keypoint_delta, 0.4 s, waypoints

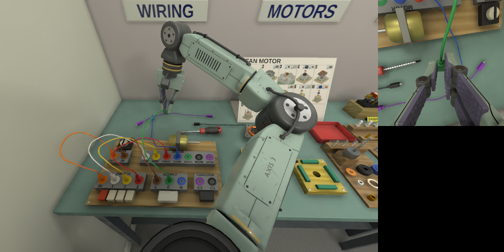R -87 346 467, -21 97 -10, -97 -19 17, 10. Base. Camera 503, 0 69 73, 100 0 0

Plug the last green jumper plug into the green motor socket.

R585516469467479442492487454 B500500500
